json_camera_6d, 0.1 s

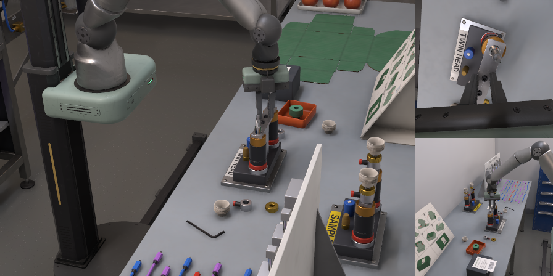R 148 -65 1764, 4 87 50, 100 -7 4, 19. Base. Camera 999, -4 -86 -50
{"arm": {"position": [0.148, -0.065, 1.764], "rotation": [-0.069, -0.493, 0.867, 0.997, -0.067, 0.042], "gripper": 0.019}, "base": [0.000, 0.000, 0.000]}

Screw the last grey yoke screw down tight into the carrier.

{"arm": {"position": [0.148, -0.065, 1.764], "rotation": [-0.414, -0.438, 0.798, 0.909, -0.237, 0.342], "gripper": 0.019}, "base": [0.000, 0.000, 0.000]}
